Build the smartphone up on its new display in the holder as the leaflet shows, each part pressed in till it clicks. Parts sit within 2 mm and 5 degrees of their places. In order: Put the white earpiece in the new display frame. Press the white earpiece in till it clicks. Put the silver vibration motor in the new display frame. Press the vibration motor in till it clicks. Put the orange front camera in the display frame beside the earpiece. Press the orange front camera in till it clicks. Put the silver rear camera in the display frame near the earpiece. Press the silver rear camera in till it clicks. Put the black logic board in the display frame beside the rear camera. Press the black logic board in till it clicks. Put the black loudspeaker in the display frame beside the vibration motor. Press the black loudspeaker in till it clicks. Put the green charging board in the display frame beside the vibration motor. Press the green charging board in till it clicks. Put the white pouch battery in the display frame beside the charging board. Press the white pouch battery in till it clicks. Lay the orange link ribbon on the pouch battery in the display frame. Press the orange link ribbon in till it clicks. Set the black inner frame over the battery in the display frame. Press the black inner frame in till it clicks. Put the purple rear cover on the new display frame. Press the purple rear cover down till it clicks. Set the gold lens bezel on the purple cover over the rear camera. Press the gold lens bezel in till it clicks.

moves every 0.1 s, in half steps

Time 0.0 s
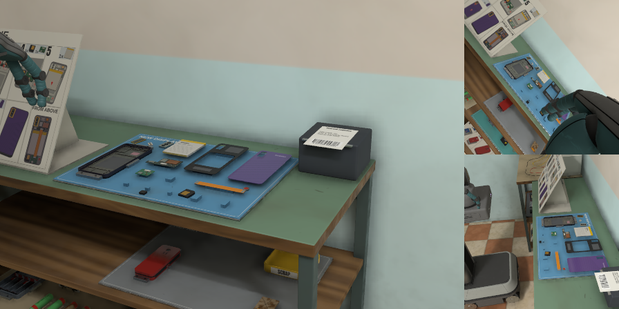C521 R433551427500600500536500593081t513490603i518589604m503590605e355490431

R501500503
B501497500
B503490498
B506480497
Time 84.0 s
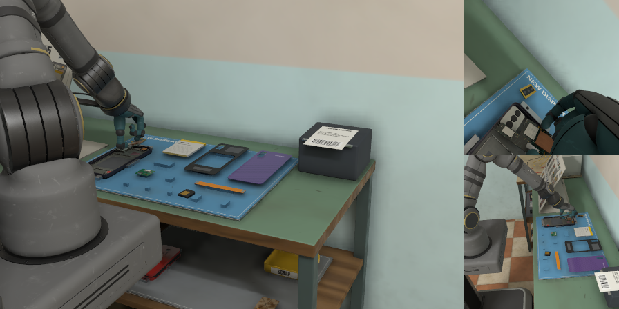C521 R449607541501600502547497588018t514517591i515559592m505537555e424507461

R505510498509500524500
R507520499517500543500
R510522498519500549500
R507518499515498538500
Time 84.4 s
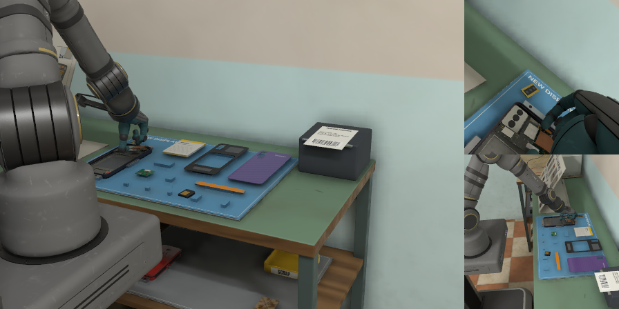C521 R449610541483598509548500588018t514517591i515559592m505537555e432506462

R503514499508498521500
R501510498i500497499m500501499
R500506500t500501500i500499500m500500499
Rt500499500i500501500m500499500
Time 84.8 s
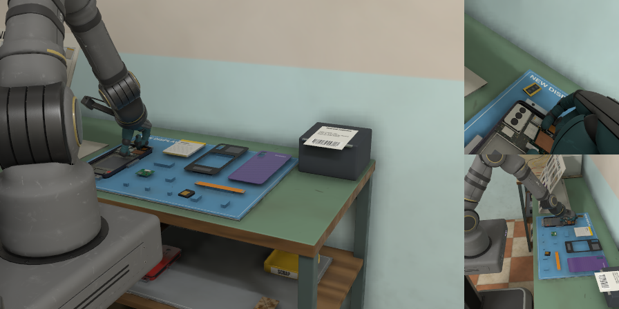C521 R449611541474596513547501588018t514518591i514559592m505537554e438506464

Rt500498500i500501500m500499501
Rt500497500i500503500
Rt500497500
Ri500503500
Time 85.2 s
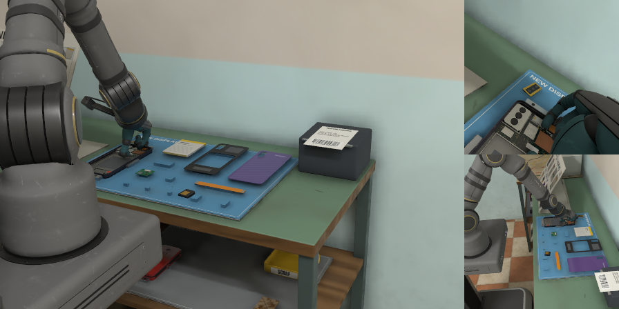C521 R449612541474596513547501588021t514515591i514560592m505536555e438506464

Ri500503500
Ri500503500
hold
Ri499503500
hold
Ri499502501
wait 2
R503496499
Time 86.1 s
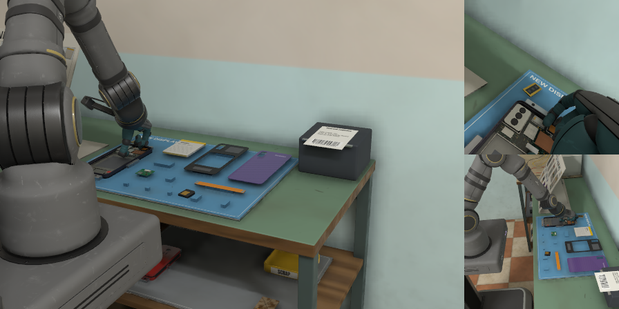C521 R449611541474596513547501588023t514514591i514563592m505536555e438506464

R500490500497500496500
R495488502487498472500
R487488505475496449500t500503500i500497500m500500507
R484490506476496451500t501509499i501491499
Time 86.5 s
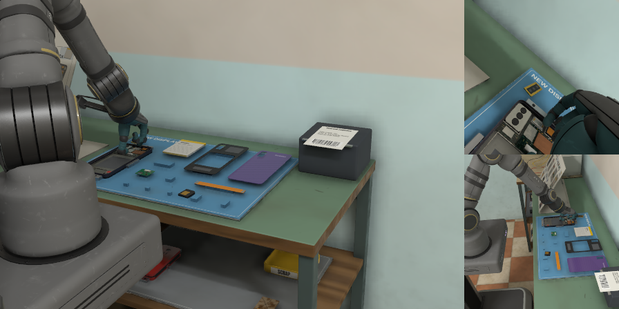C521 R448610541491600504546501589022t514515591i514563592m505536559e432506463

Rt501512499i501487499
R500496500496500489500i501494500
Ri500495500
Rt499497500i500499499
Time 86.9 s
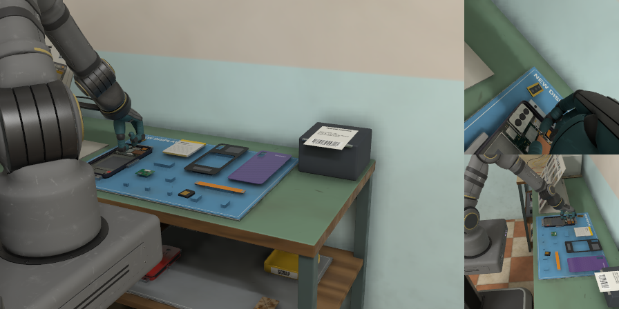C521 R448609541499600500545500589007t515526590i515554592m505536562e425508462

Rt500496499i501495498m500500499
R502500501t500498500i500498500m500500501
Rt500503500
Rm500500501
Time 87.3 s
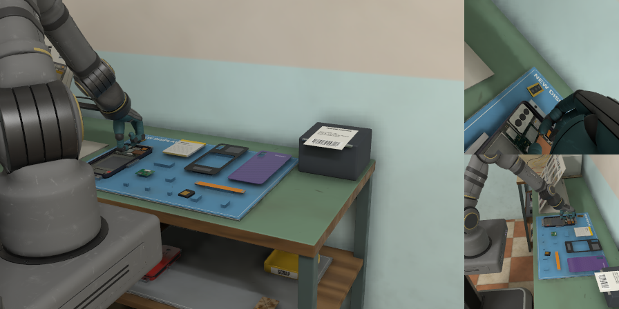C521 R448610542500600500546500589007t514524590i515551591m505536563e425508462

Rt500504500
Rt501502499i501497499m500500499
Rt500501500i500499500m500501500
R503506499i500498499
R503512499t500501501i500501501
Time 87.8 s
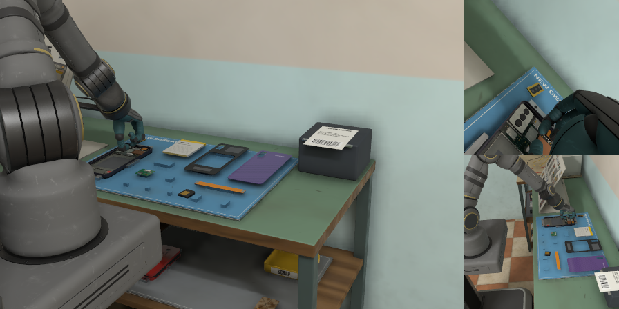C521 R448610542500600500545500589004t515527590i515550591m505537562e425508462

R503518499
R502518501
R500516500
R500518500
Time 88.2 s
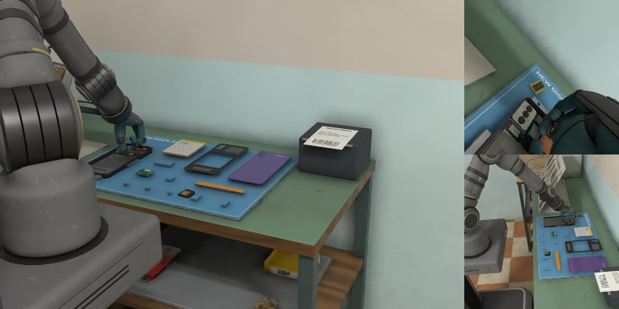C521 R448612542500600501546499589003t515528590i516550591m505537563e424509464

Ri499502501
hold
Rt500499501
Ri499503502
Rt501499502i499503503
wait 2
R500500500t501498503
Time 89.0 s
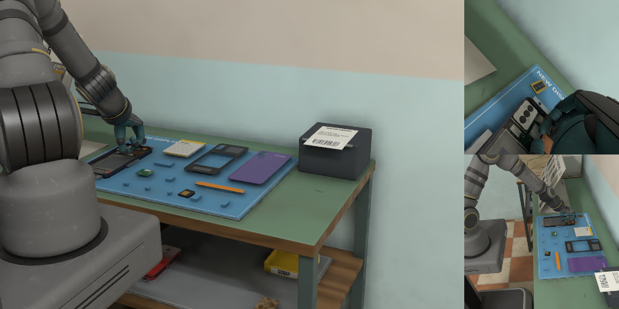C521 R448612542500600501545499589003t514528589i515550590m505537563e423510464

R502484496t501494503i498508504
R510470487t500487502i497515502
R525460470500502500500t499487501i497517500
R551462438500504500500t499493499i499506498
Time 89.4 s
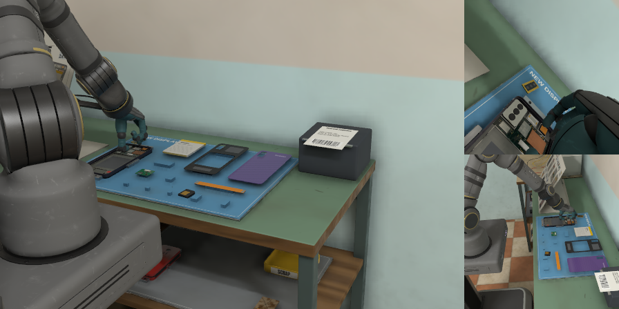C521 R450607539500600501546500589022t514517592i513565593m505537563e425506461

R573470411500506500500t499499499i500499499
R591480390500508500500i501496499
R598488380501510498500t500501499
R599496379501510498500e505476461
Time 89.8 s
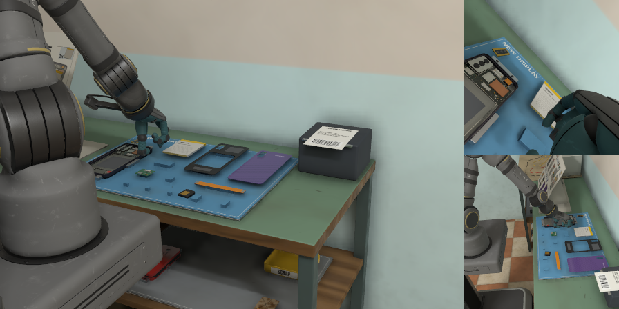C521 R465604520500600502550498587020t514517591i514562591m505537563e428499452

R595502381501508498500e506484472
R585508399500508500500e510492487
R571512419500508500500
R551514442
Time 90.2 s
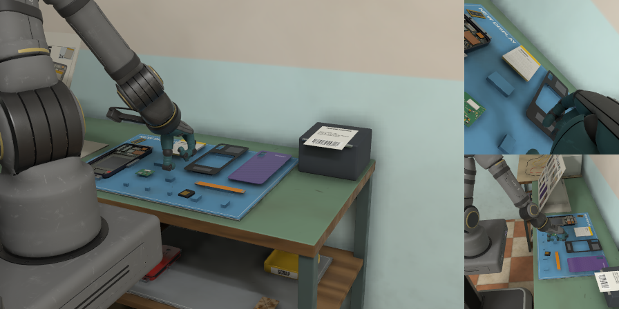C521 R479605503500600502554498584020t514517590i514562591m505537563e430497448

R533514458501504498500
R516510476
R507504490500502500500
hold
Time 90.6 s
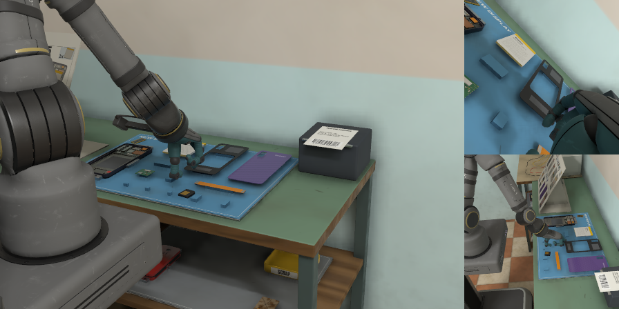C521 R482607499501600503555497583020t514517590i514562591m505537563e430498450

R502500501
hold
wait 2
B496498500
B487492500
